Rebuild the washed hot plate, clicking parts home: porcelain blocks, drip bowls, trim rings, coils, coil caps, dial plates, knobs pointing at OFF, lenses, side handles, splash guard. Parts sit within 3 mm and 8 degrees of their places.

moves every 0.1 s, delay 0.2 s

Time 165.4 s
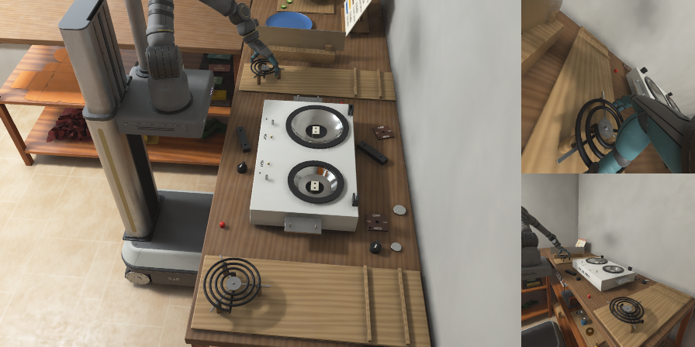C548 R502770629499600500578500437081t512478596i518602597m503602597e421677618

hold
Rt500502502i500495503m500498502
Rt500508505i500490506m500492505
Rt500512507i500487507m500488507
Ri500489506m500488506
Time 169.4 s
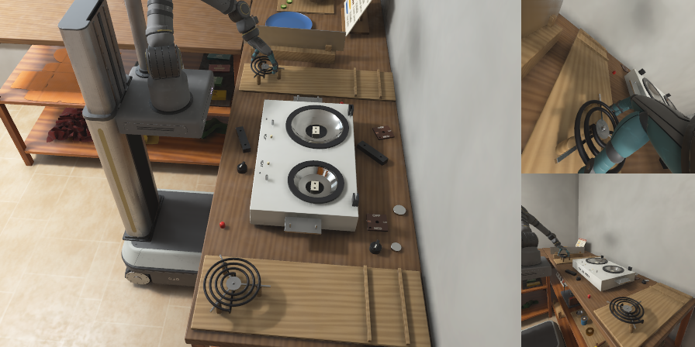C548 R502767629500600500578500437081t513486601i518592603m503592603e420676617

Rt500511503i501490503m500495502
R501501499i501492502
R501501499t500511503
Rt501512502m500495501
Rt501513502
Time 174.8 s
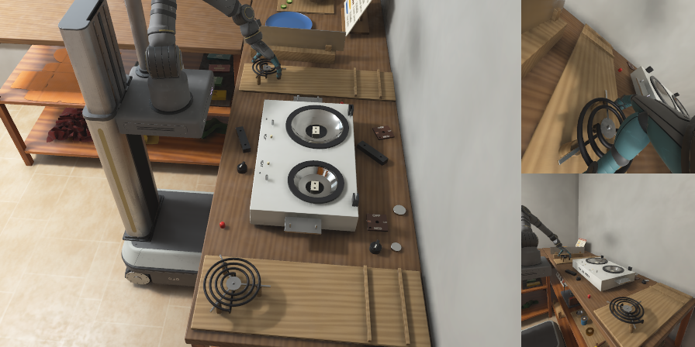C548 R503771629495600503579506439081t513477596i518601597m504602597e425676617

Rt495501501i501498502m500498502
Rt495505503
Rt495509504m500498502
Rt495509504i500498502m500498502
Rt495510504m500498502
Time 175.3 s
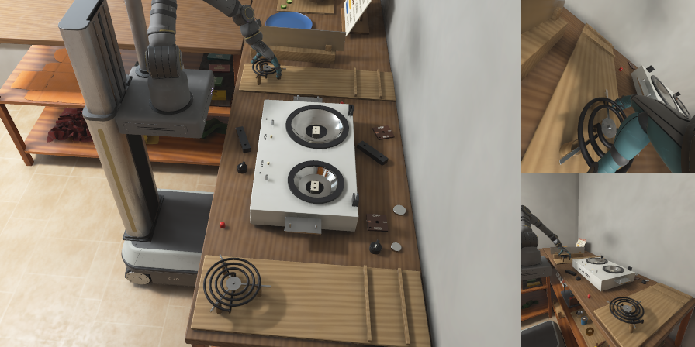C548 R503771629495600503579506439081t509479598i519600598m504601599e425676617

Rt496510503m500498502
Rt494510503i499498502m500497502
Rt494510502m500497502
Rt496509503i499498502m500496502
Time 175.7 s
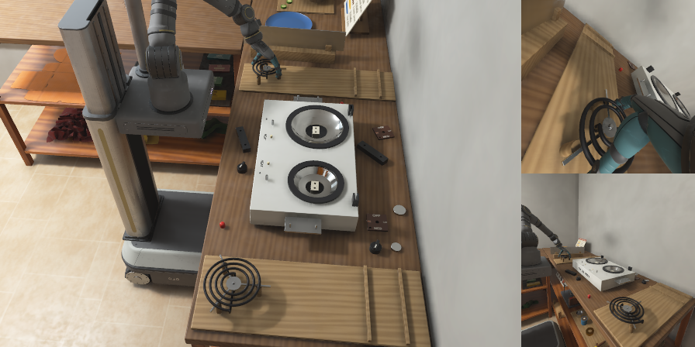C548 R503771630495600504579506439081t502485600i519603597m504598601e425676617

Rm500496502
hold
Rm500495502
hold
Ri499497502
Ri499496502
R501500499m500496501
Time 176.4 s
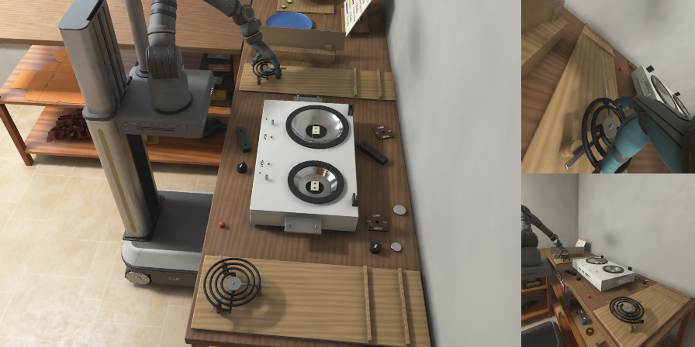C548 R503771629495600503579506439081t498486600i518602597m504595603e425676617

R501498499
R501497499
R501495499
R501494499
R500493499
hold
R500496499t500507502i499497502
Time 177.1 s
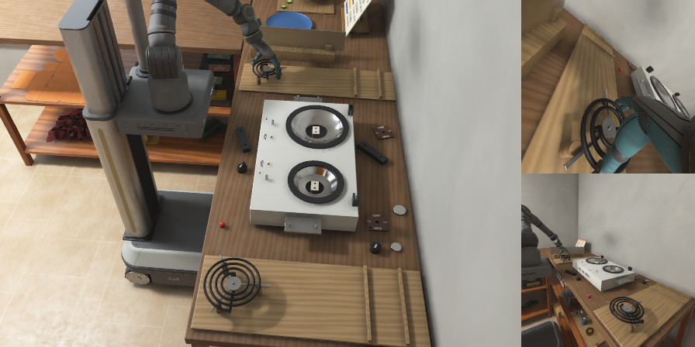C548 R503770629495600503579506439081t498488600i518602598m504595603e425675616

Rt499507502i499497502
Ri499496502
Rt499507502
hold
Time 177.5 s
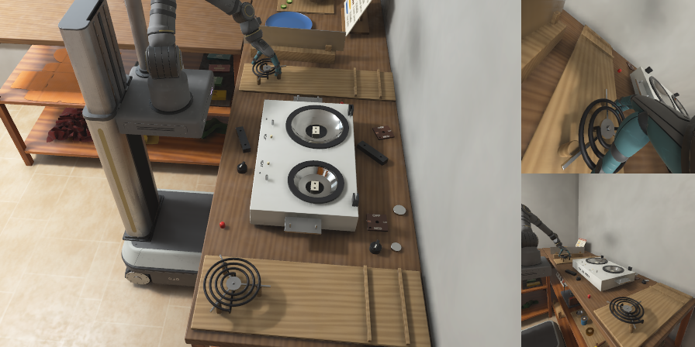C548 R503769629495600504579506439081t498489601i518601598m504594604e424675616

hold
R501500499501500501500
R501501499502500502500
R501501499503500503500m500498500
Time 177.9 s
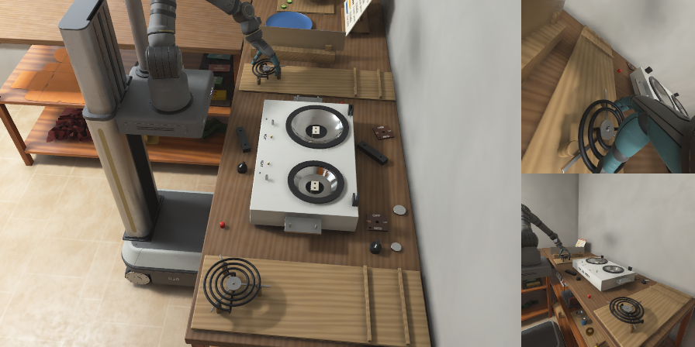C548 R503769629495600504579506439081t496492601i517598600m503593604e425675616

R501502498503500503500i500498501m500497501
R501502498502500503500t501503501
R501502498502500503500i499497501
hold
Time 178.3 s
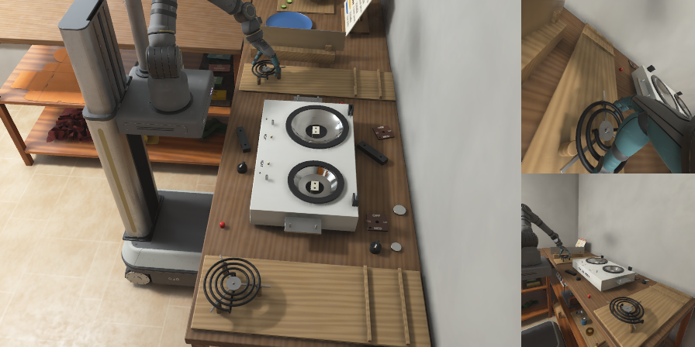C548 R503769629492599506579510439081t496492601i517597600m503592604e427674615

Ri499498501
hold
hold
Rt500502500i500499500m500499500
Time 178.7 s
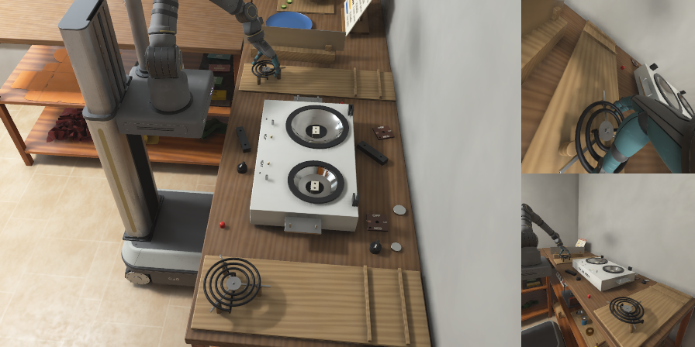C548 R503769629490599508578513439081t496492601i517596600m503591605e428673614

Rt500499500m500501500
Ri500501499m500501499
Rt500497499i500502499m500502499
Ri500503498m500503498
Rt501498498i500504498m500504498
Rt505491496i500508494m500509494
Rt509485493i501512491m500512492
